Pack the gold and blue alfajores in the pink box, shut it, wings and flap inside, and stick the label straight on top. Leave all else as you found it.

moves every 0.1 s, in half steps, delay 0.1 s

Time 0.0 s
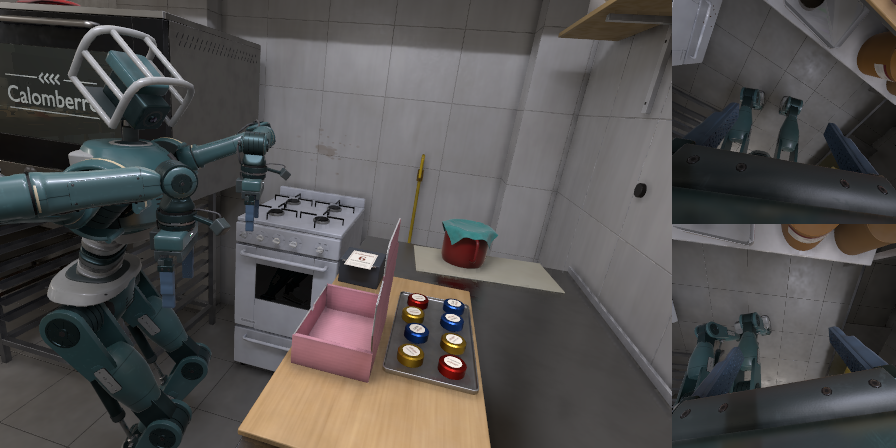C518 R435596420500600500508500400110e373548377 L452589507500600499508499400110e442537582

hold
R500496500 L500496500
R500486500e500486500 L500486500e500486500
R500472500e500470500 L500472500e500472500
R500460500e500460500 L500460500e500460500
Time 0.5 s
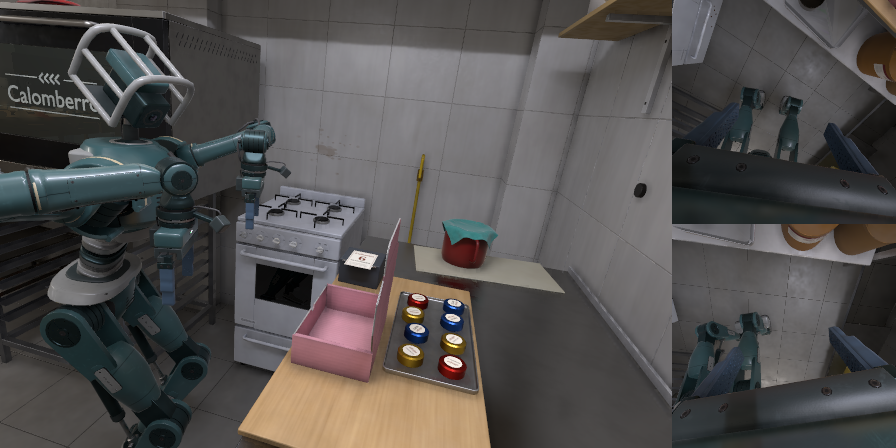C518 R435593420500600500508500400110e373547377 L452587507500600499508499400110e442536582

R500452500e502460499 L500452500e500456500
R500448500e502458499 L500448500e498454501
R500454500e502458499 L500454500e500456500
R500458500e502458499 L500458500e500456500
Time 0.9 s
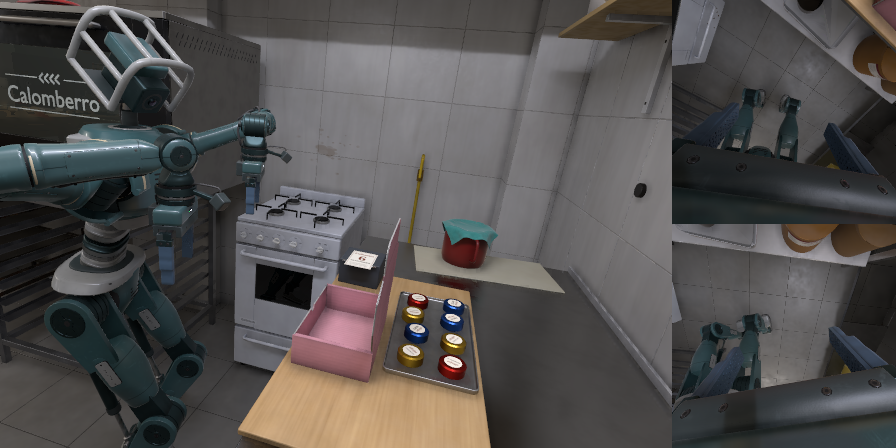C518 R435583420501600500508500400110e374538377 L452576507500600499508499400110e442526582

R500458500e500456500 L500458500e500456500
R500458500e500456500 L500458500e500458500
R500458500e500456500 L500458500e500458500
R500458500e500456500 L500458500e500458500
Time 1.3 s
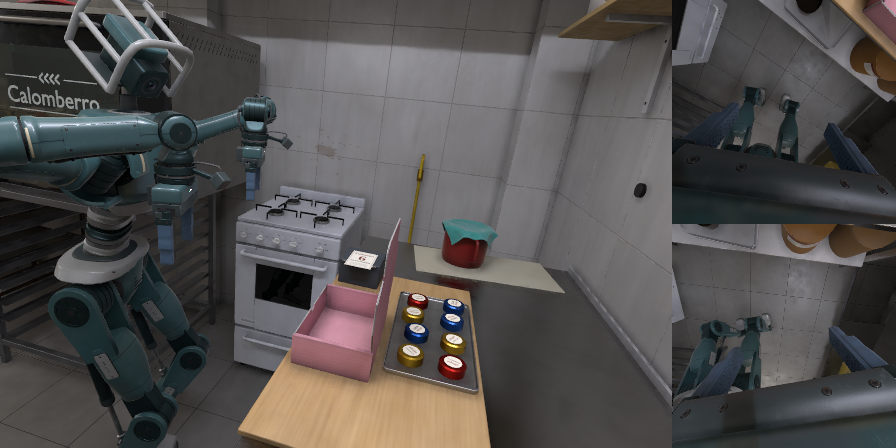C518 R435573420500600500508500400110e374529377 L452567507500600499508499400110e442517582

R500458500e500458500 L500458500e500458500
R500458500e500458500 L500458500e500458500
R500462500e500458500 L500462500e500460500
R500470500e498458501 L500470500e502464499
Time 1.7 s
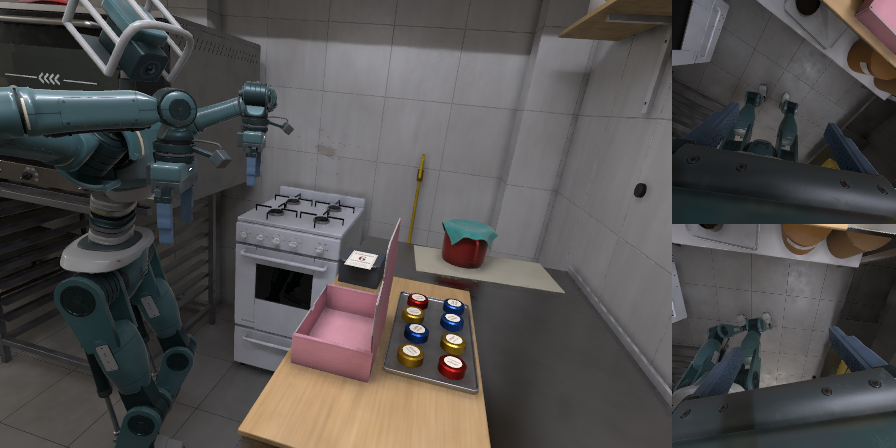C518 R435564420500600500508500400110e374520377 L452558507500600499508499400110e442507582

R500482500e498468501 L500482500e502474501
hold
L500500500
hold
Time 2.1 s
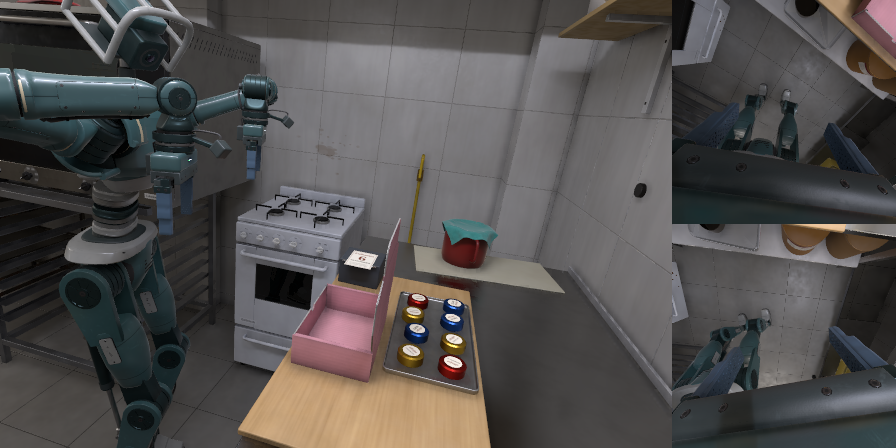C518 R435561420500600500508500400110e373513377 L452555507500600499508499400110e442502582

hold
hold
B501501496
B504504488
B508507479
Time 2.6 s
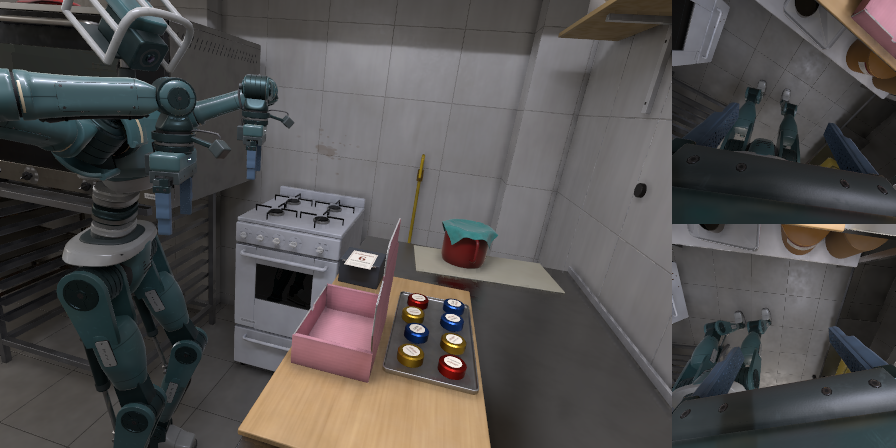C518 R434561419500600500507500400110e373513377 L452555507500600499507499400110e442502582

B511510470
B514512462
B517514454
B520517446
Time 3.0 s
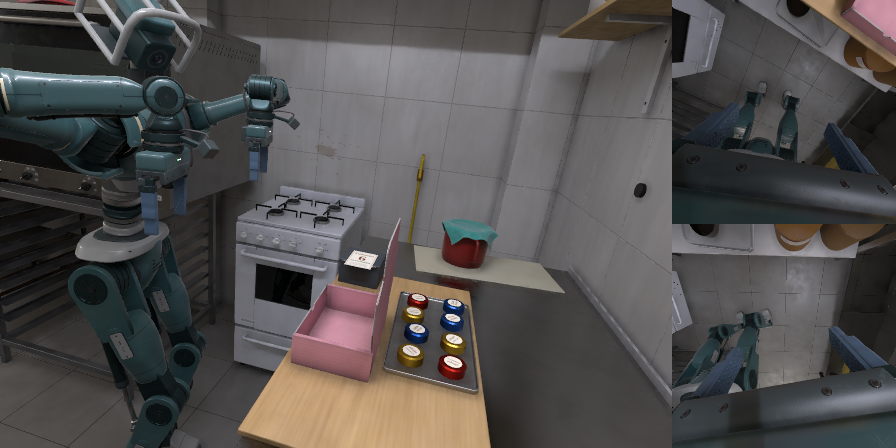C518 R430561418501600500497500400110e366513381 L456555503500600499497499400110e453502580

B522519440
B524520434
B526521429
B527522425
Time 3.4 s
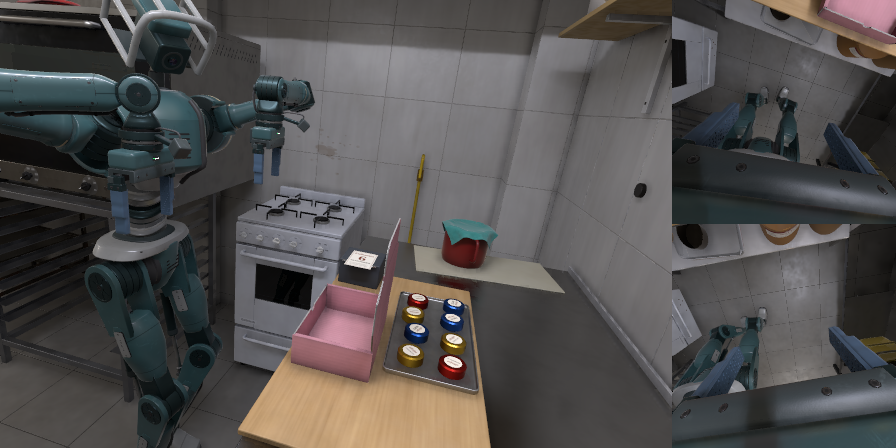C518 R422561416501600500478500402110e352513391 L463555495500600499479499402110e473502571

B529524422
B530524420
B531525418
B530524419
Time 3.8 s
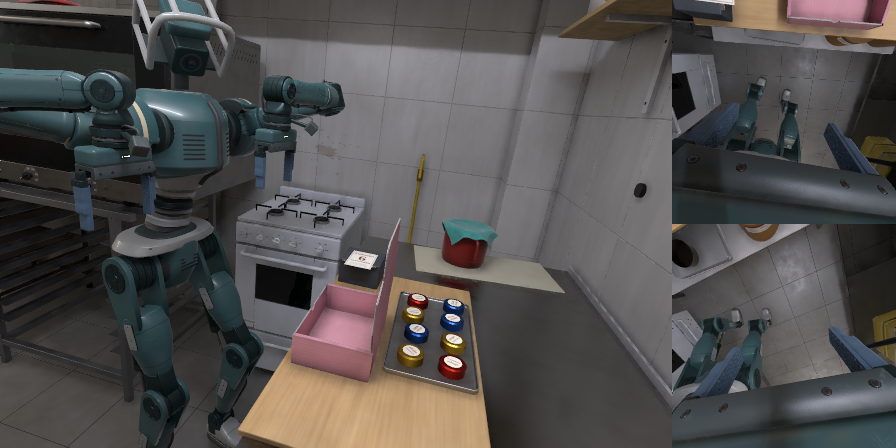C518 R410561415501600500456500410110e337513407 L470555482500600499456499410110e497502554

B529524420
B529523422
B528523425
B526522429
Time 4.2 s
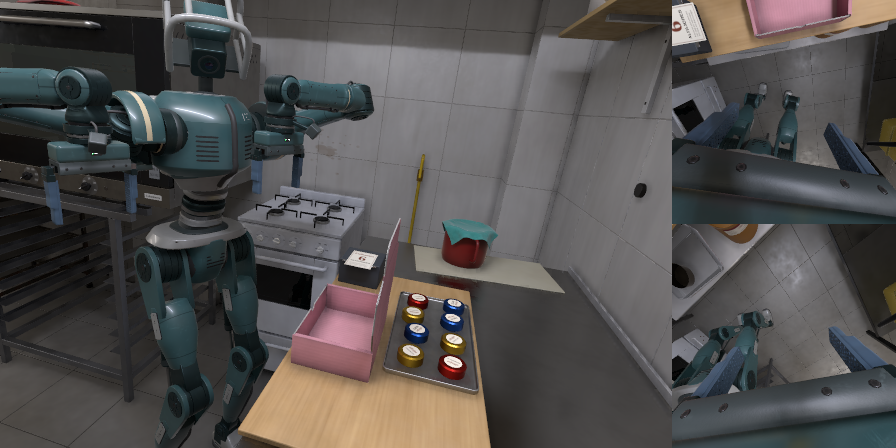C518 R399561418501600500436500424110e326513428 L473555468500600499436499423110e517502531

B524520433
B522518439
B520516446
B517515454
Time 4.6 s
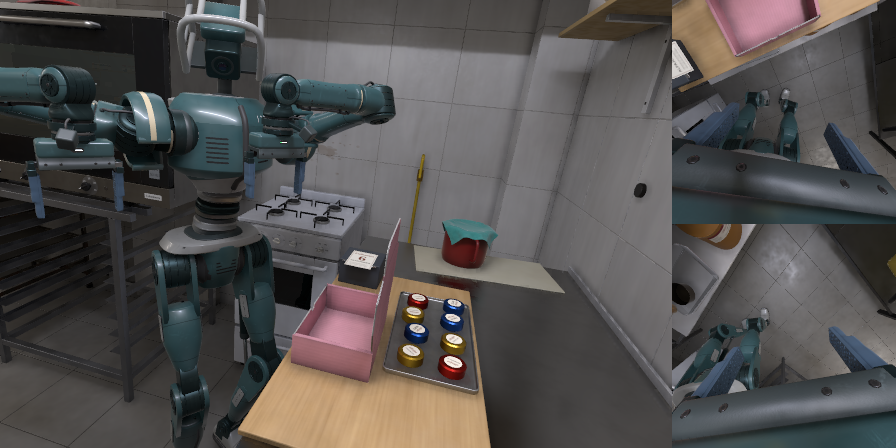C518 R390561421501600500422500438110e321513446 L473555456500600500422499438110e528502509

B514512461
B511510469
B508507478
B504504488
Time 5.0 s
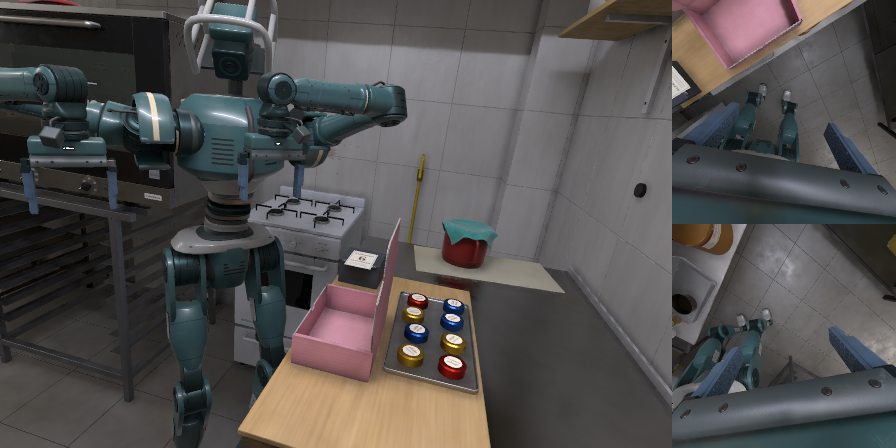C518 R386561424500600500415500447110e320513458 L472555450500600500415499447110e533502495

hold
hold
hold
hold
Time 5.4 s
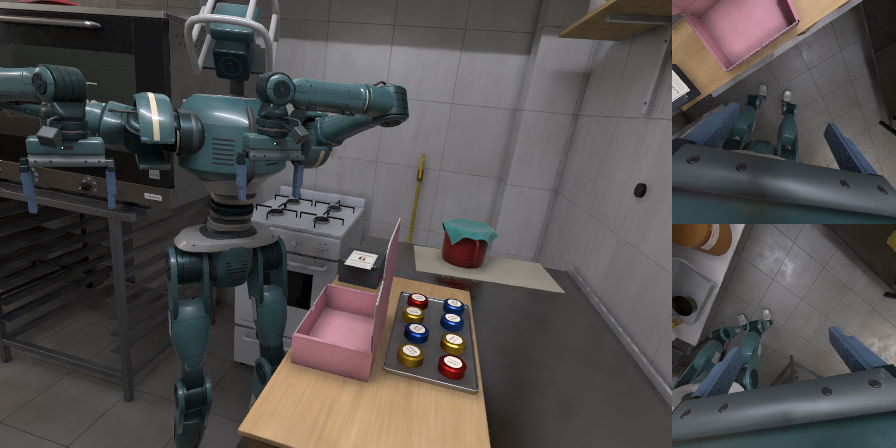C518 R386561425500600500415500448110e320513460 L471555449500600500415499448110e534502492

L480496501504498514500
L455488503506496530493
L430474502510492545500
L409460501514490560493
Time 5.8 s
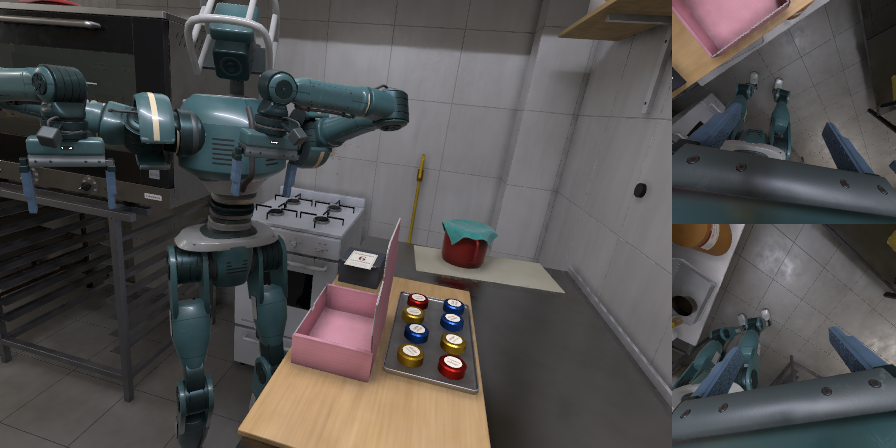C518 R386561425500600500415500448110e320513460 L465553450485599502417488446103e535504492

L404442496514488569500
L411426491513488571495
L421410484513486571500
L431400475513484571494e502546491
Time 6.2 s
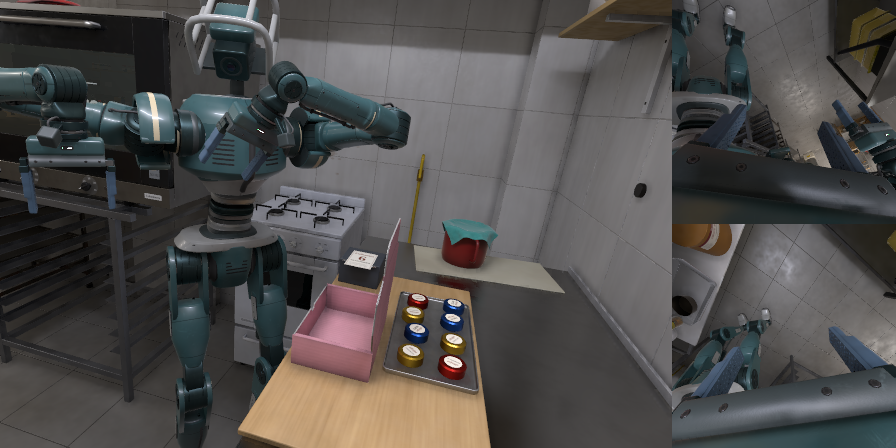C518 R386561425500600500415500448110e320513460 L445539448438578508437456436093e536515489

L447388464510482570500
L465382453508478570495
L485378444508476568500
L503376433507472566494
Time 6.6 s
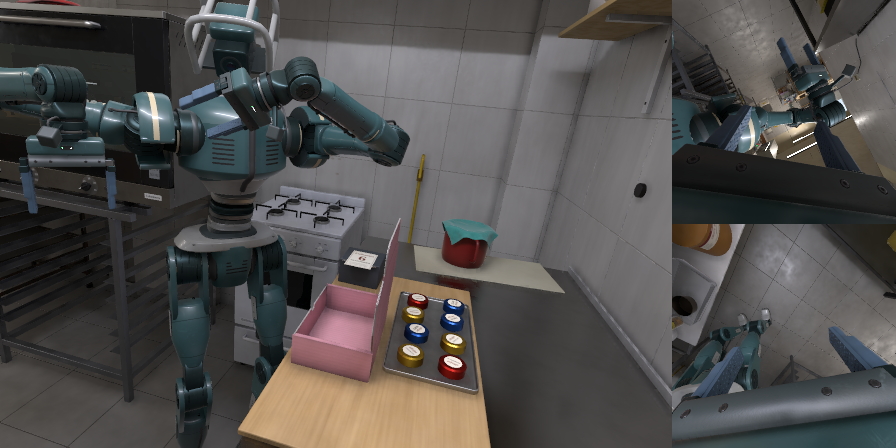C518 R386561425500600500415500448110e320513460 L435514440407536501475438425082e536524487

L525382421509466564500
L545392412512462561500
L566408404515458556500
L581424400518456551500
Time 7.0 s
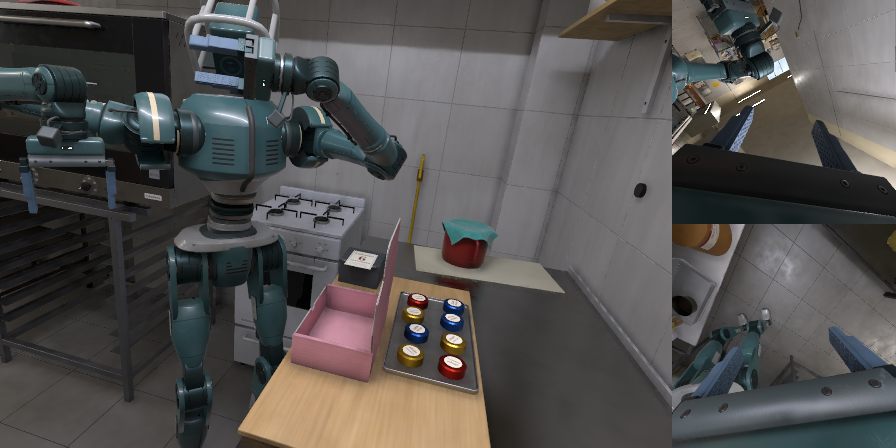C518 R386561425500600500415500448110e320513460 L442489422403491477524444421076e535532486

L597440398523456548500e516498512
L606456402526456545500
L616468407529458546500
L623478416529460548500
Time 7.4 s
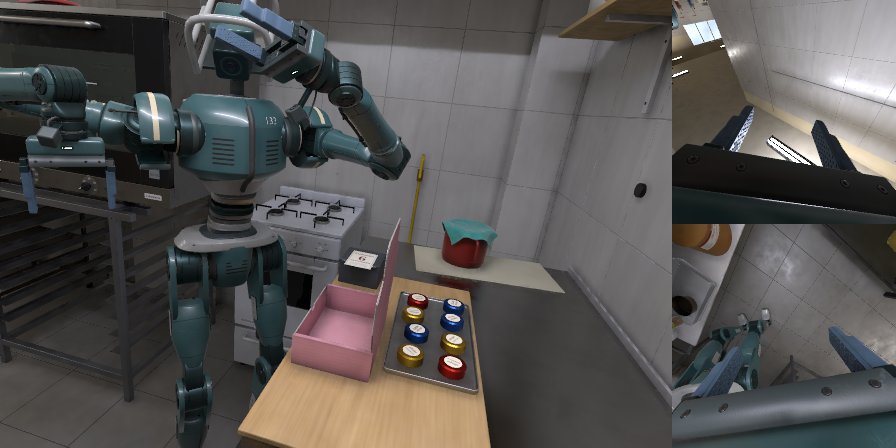C518 R386561425500600500415500448110e320513460 L464477400424467444565474428076e538533488

L629490423527462549500
L635496431525464549500
L637506441526466551500
L642514450524466552500
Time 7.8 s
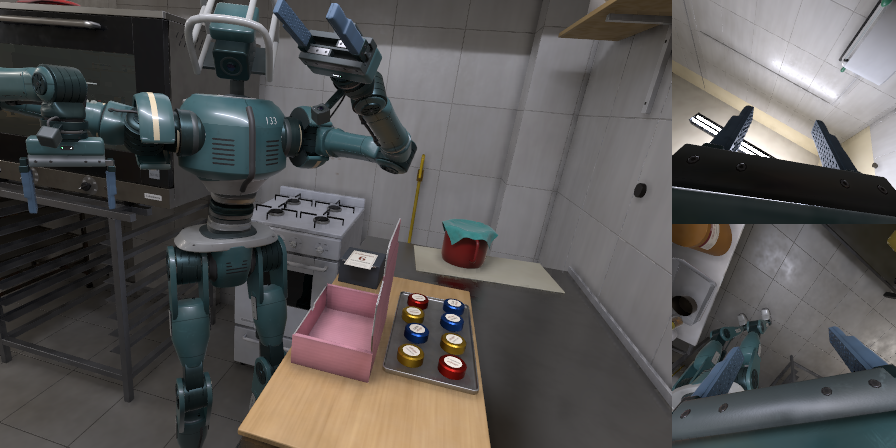C518 R386561425500600500415500448110e320513460 L493475384457459419584516448076e542529492

L643524460520464553500
L642532467518464551500
L643542477517466549500
L641550486515466550500
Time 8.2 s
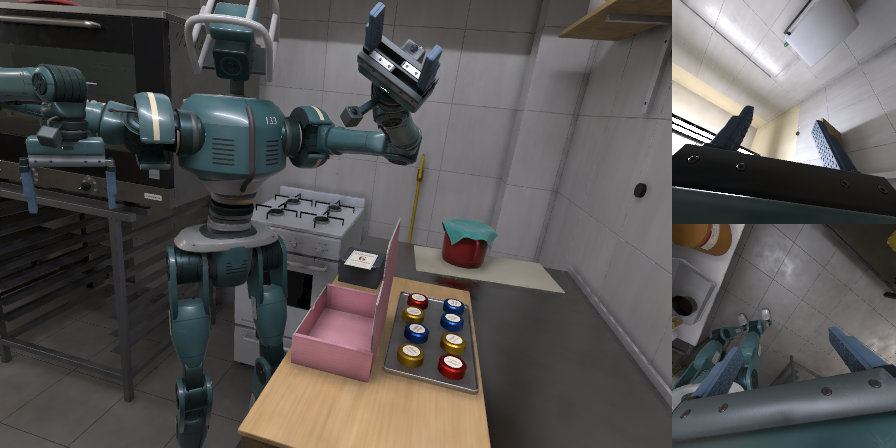C518 R386561425500600500415500448110e320513460 L524481376496463407580554475076e546524496

L637560495515464548500
L631570501516464545500
L622582509519464542500
L616592515523466541500
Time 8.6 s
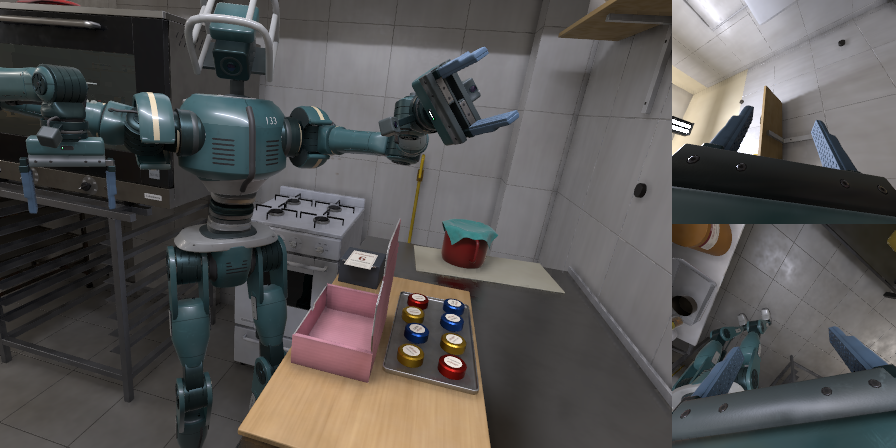C518 R386561425500600500415500448110e320513460 L554495376532479408559581501076e548525498

L603604520528470542500
L589616524530474542500
L574626530534478543500
L559634536536480544500
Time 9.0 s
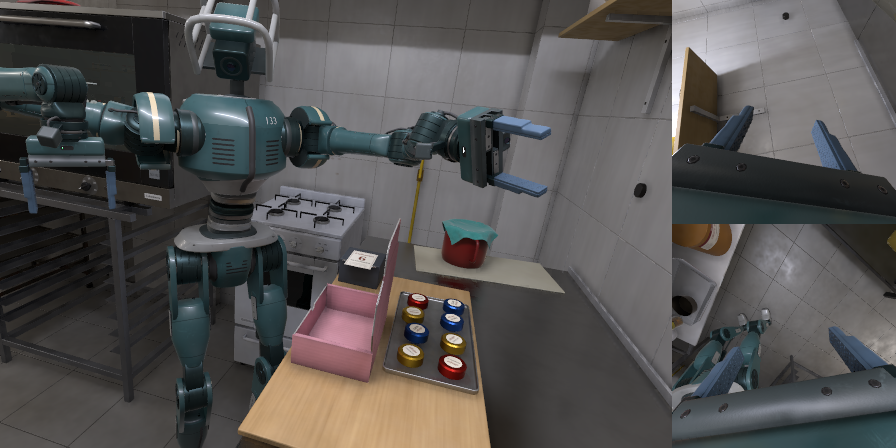C518 R386561425500600500415500448110e320513460 L575519381553511416528591529076e549526501

L540638541539484548500
L522642546540488551500
L506642552541492553500
L489638559541496555500
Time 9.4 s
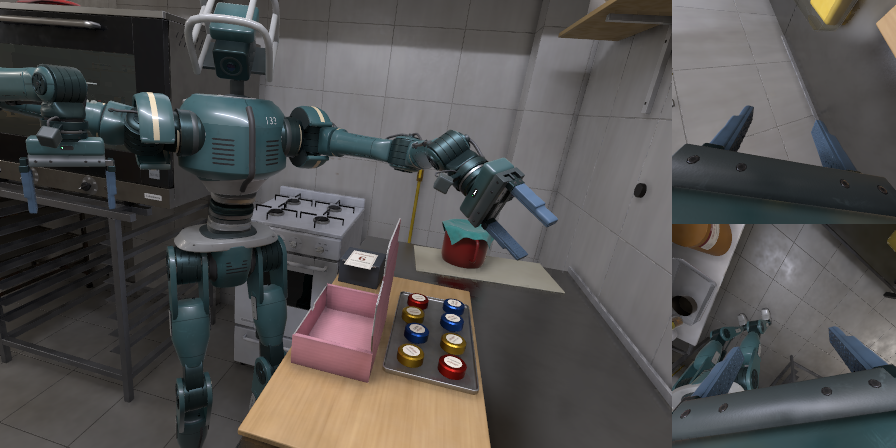C518 R386561425500600500415500448110e320513460 L583550390550553432490582557076e551530502

L472628565540498558500
L456618569539500560500
L442602571537502563500
L435588573535504563500
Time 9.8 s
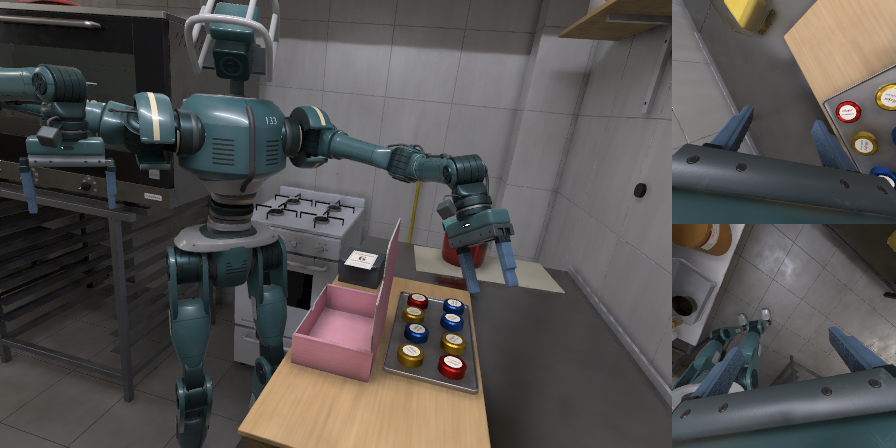C518 R386561425500600500415500448110e320513460 L576577405519586453460550577076e552537504

L429570575532506566500
L424554574529506563500
L431548566523504548500e508530521
L440552553514504531500
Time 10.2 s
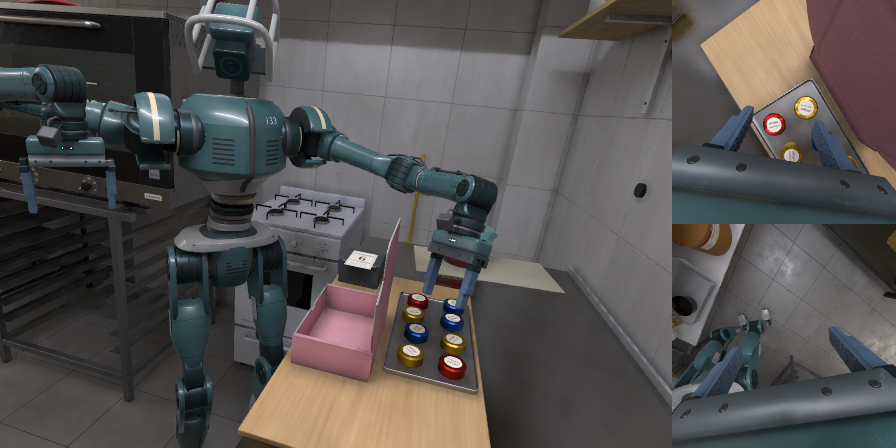C518 R386561425500600500415500448110e320513460 L560591421475593474449510586076e552544506

L458566528508502516500
L476578504
L492572492
L502556493
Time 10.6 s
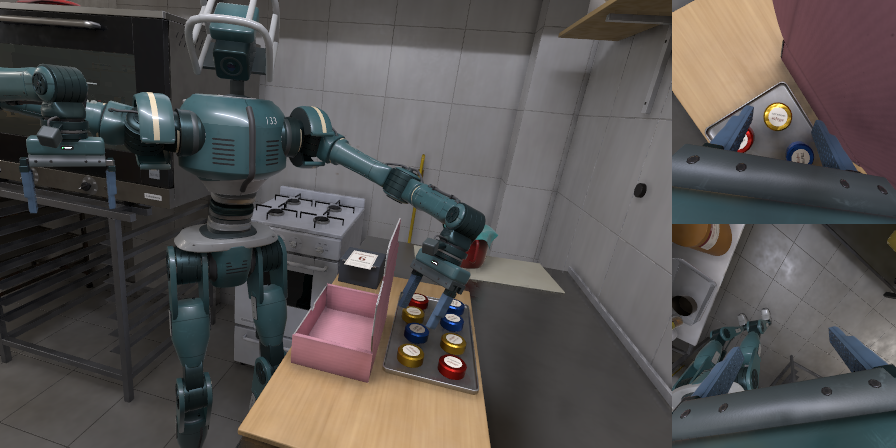C518 R386561425500600500415500448110e320513460 L552606426464591480450499586076e552552510

L503536497
L501524498
L501512498
hold
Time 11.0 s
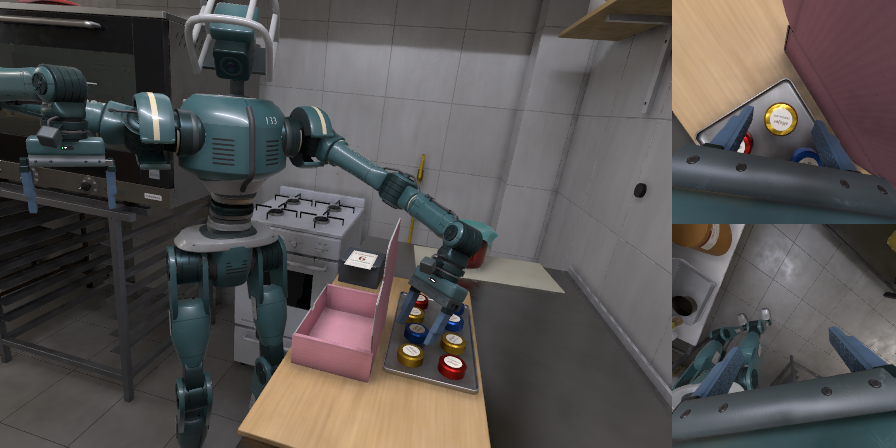C518 R386561425500600500415500448110e320513460 L552613425464591480450500586076e549556508

L500500500
hold
L500502500500500500497
L500516500500500500496
L500532500
L502544499500500500497
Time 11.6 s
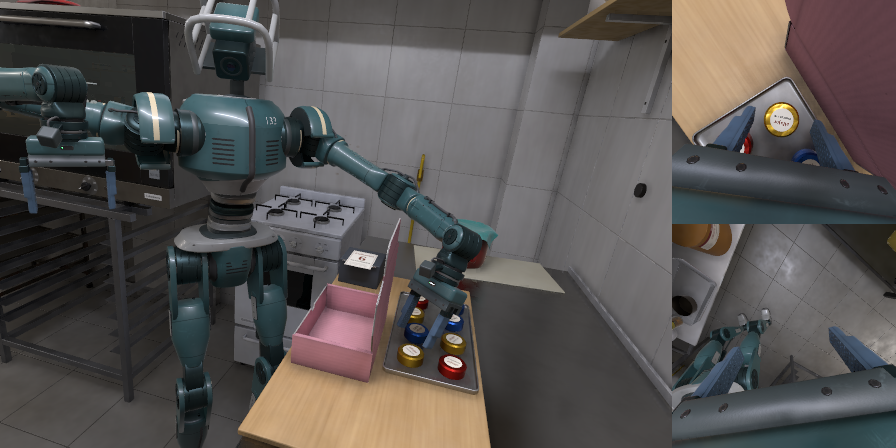C518 R386561425500600500415500448110e320513460 L552616425464591480450500586072e549556507

L504550499
L502546499499500498497
L501538502
L500520500
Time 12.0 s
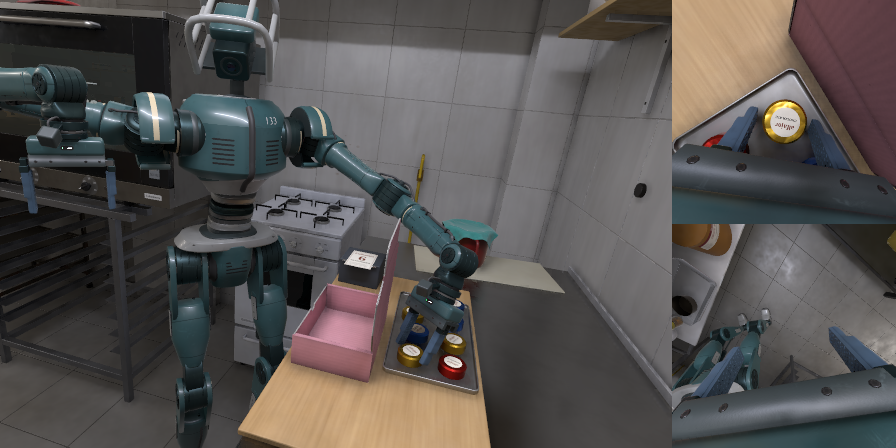C518 R386561425500600500415500448110e320513460 L553626425465591480450500587066e545560505

hold
L500500500
L501500502500500500497
hold
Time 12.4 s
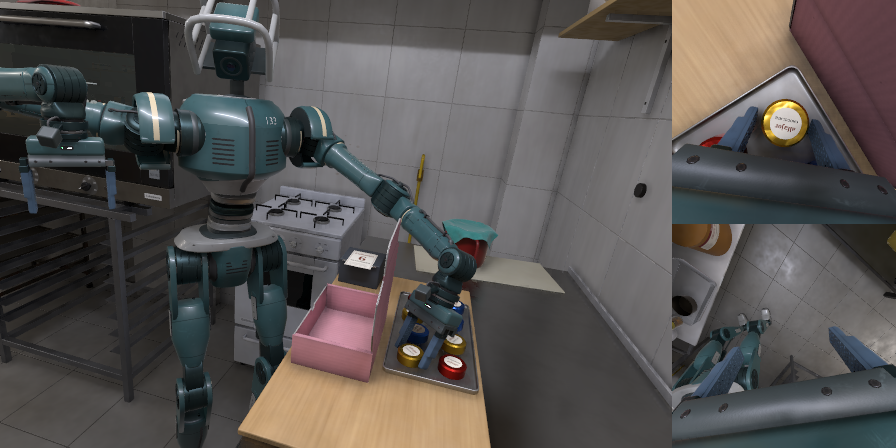C518 R386561425500600500415500448110e320513460 L553628425465591480450500587063e545561504

L500500500500500500497
hold
L500500500500500500497
hold
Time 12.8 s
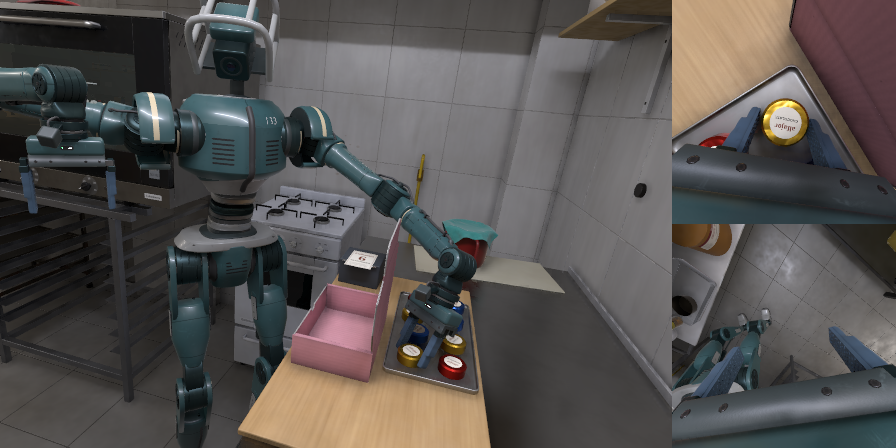C518 R386561425500600500415500448110e320513460 L553628425465591480450500587057e545561504

L500500500500500500497
hold
L500498500
L503486503500500500497
L505470511500498500500
L513454534500496500500e543484555
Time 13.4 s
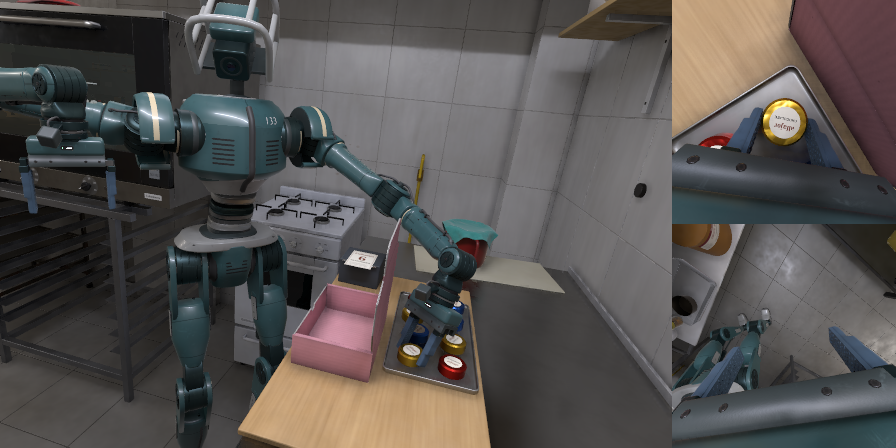C518 R386561425500600500415500448110e320513460 L553627425465592480450500587054e545561505

L522446560501492502500
L527450580501482502500
L527460588501474502500
L525470593501472502500
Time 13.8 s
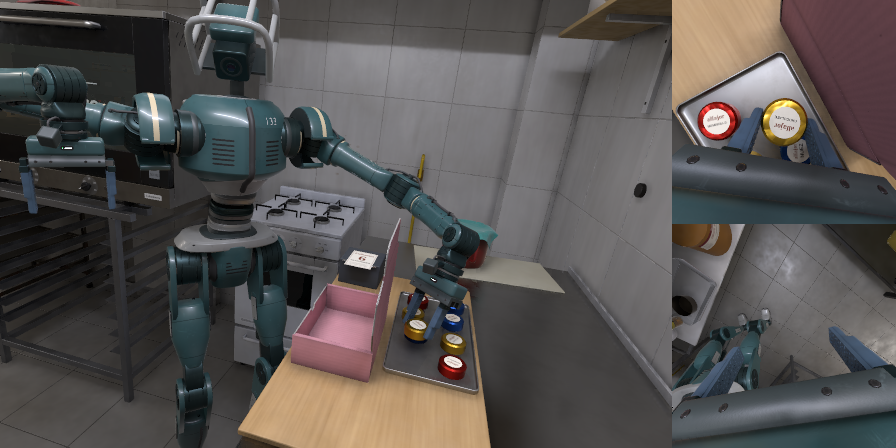C518 R386561425500600500415500448110e320513460 L557616437467591477443500582054e556558522

L521476596501470502500
L513480598500468500500
L505482598500466500500
L496484596501466502500
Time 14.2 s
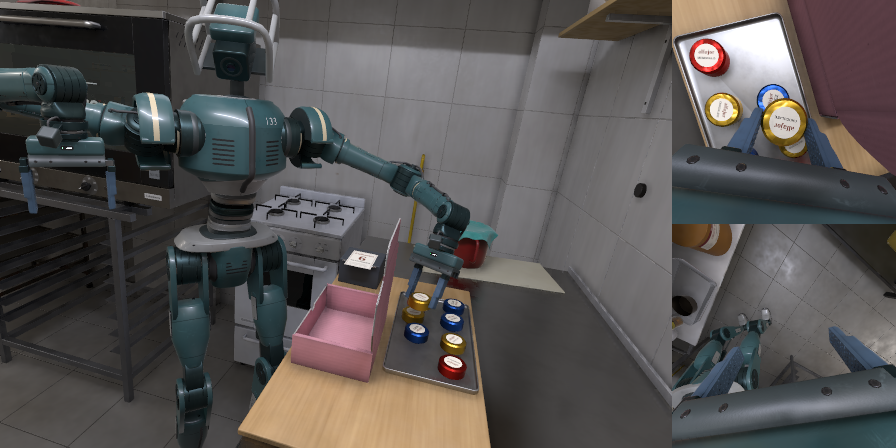C518 R386561425500600500415500448110e320513460 L562611457473592470426500567054e562554548

L485488593501466502500
L471490584501466502500
L454490576501466502500
L437490558501466502500
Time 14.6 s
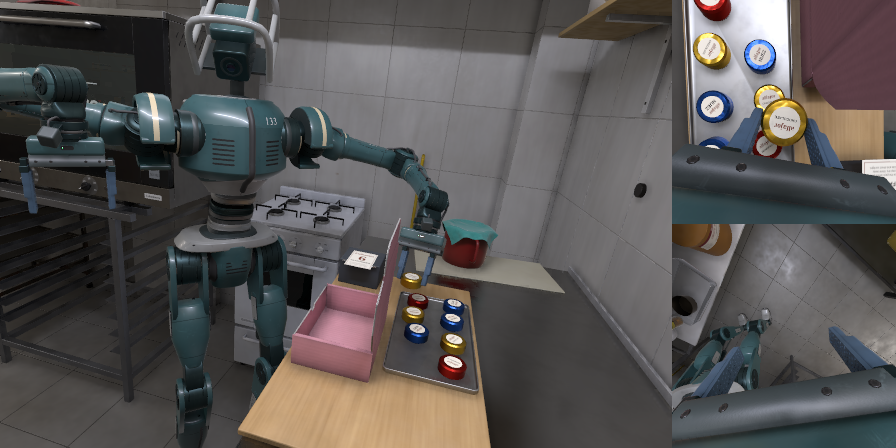C518 R386561425500600500415500448110e320513460 L559608477482591464411500545054e560544571

L423488537501466502500
L416488510501466502500
L417490485501466502500
L421494461501464502500
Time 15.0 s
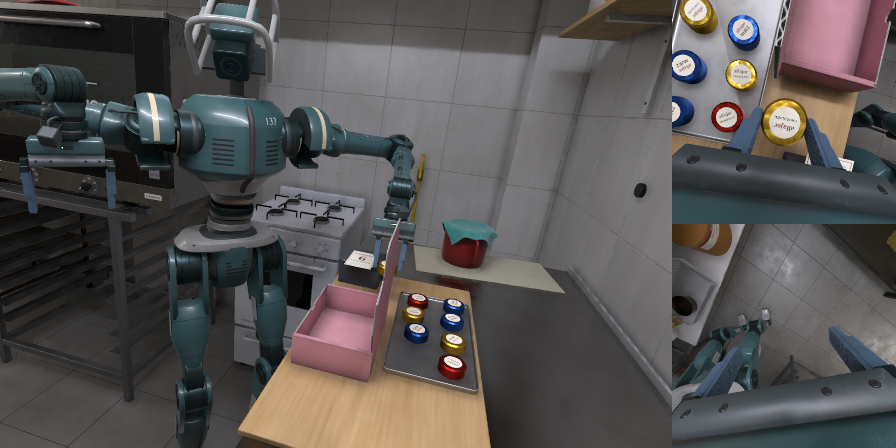C518 R386561425500600500415500448110e320513460 L543605486492591460402500521054e558537580

L431498444501464502500e517566417
L442500430501464502500
L452504422502466499500
L463510417502466499500
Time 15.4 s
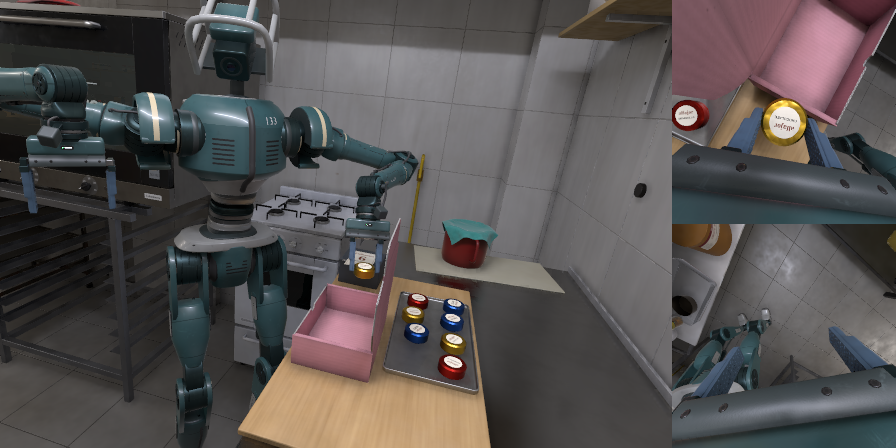C518 R386561425500600500415500448110e320513460 L528604474502591459400500494054e561550564

L472512418500468500500
L481510437498476501500
L489508459498486501500
L497504480500494500500
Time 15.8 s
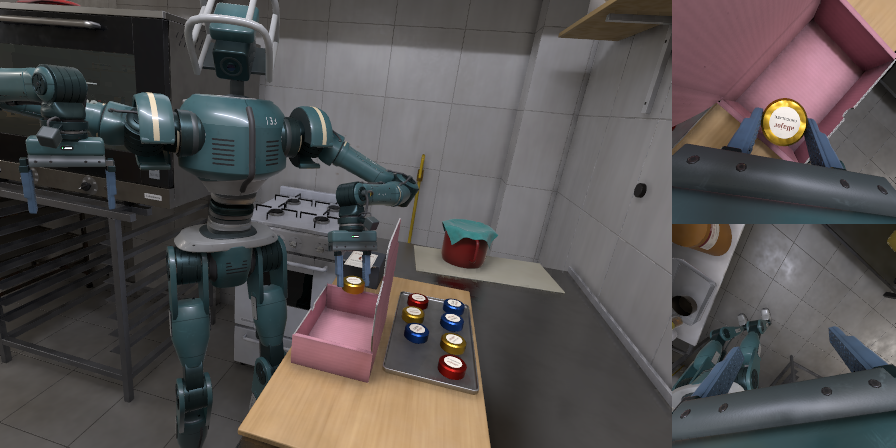C518 R386561424500600500415500448110e320513460 L522606458512591461404500472054e558563541

L500500494
hold
hold
L498504486498494501500
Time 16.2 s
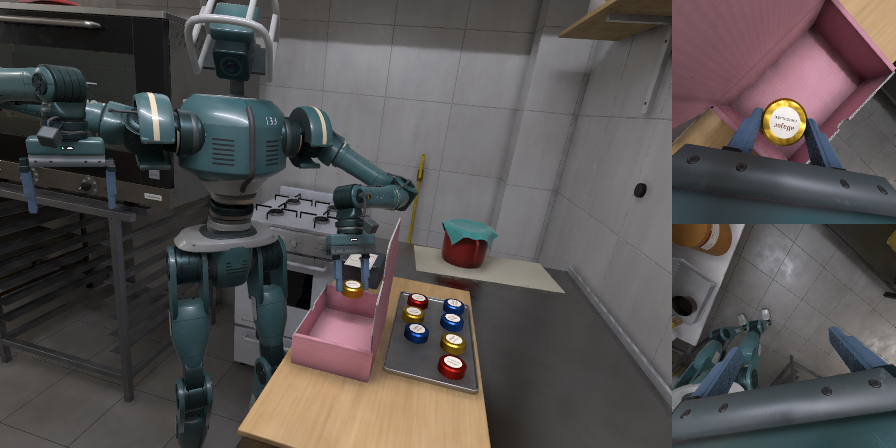C518 R386561425500600500415500448110e320513460 L522607455513591462405500469054e557565538

L496510468500488500500
L497518449500482500500
L497522435500478500500
L500528428500476500500
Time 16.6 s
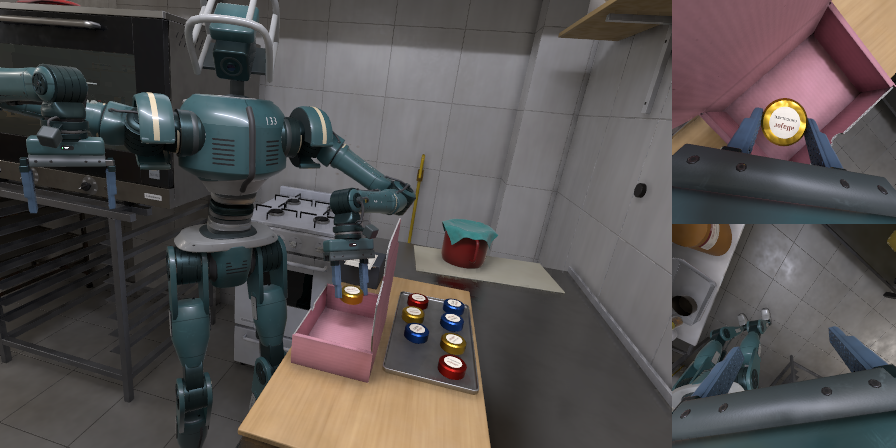C518 R386561425500600500415500448110e320513460 L521609449516591462408500461054e554567532

L502530429500478500500
L503534433500484500500
L505536434498488501500
L506538445
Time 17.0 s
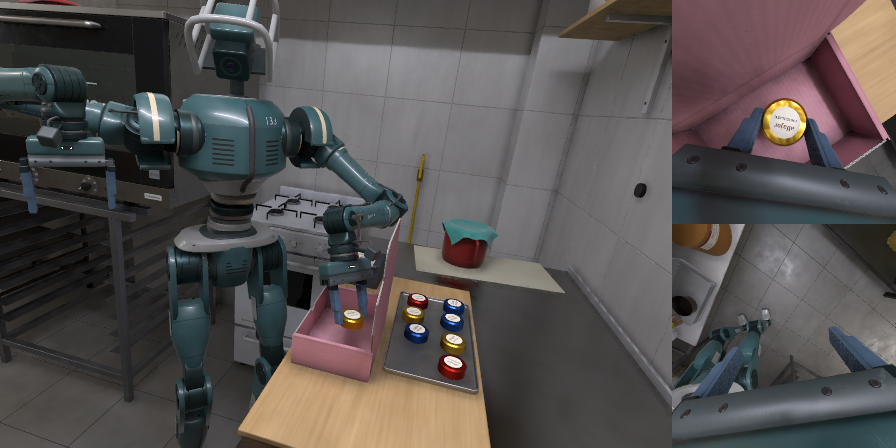C518 R386561425500600500415500448110e320513460 L521616434521592466415500447054e546572518

L505538457e480502470
L504534470
L503528481
L502522491500500500500
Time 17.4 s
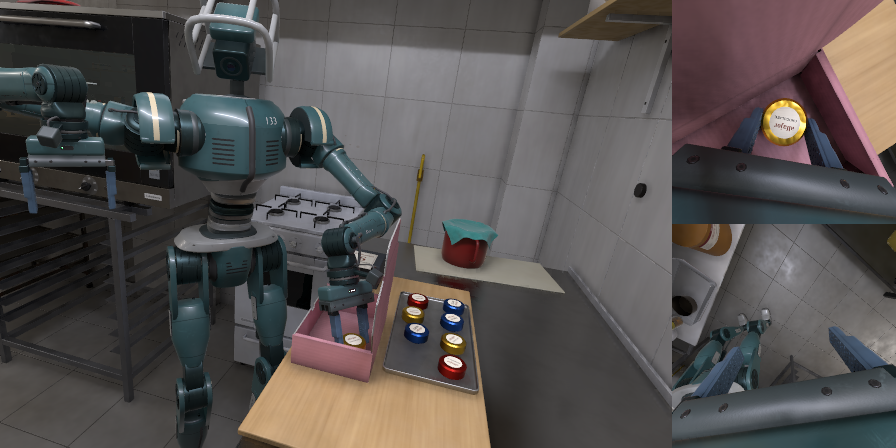C518 R386561425500600500415500448110e320513460 L522624424522591466417500445054e541573511

L501514498
L500508500
hold
L500500500
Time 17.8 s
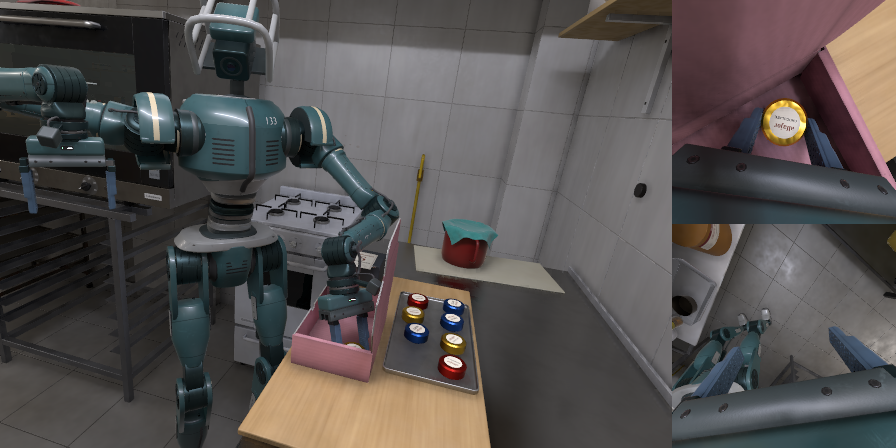C518 R386561425500600500415500448110e320513460 L523627422522591466417500445054e540574510

hold
L500500500500500500510
hold
hold
hold
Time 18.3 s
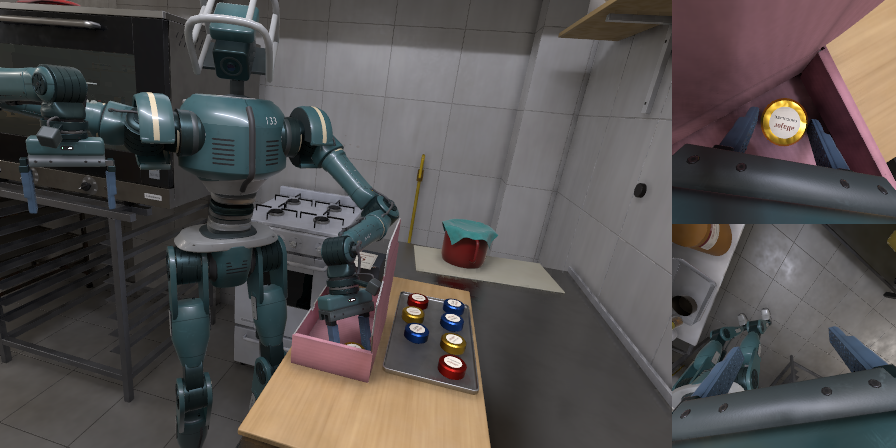C518 R386561425500600500415500448110e320513460 L523627422522591466417500445064e540574510

L501498502
L501486510
L500472525
L499458552500506500500
L500448577500514500500
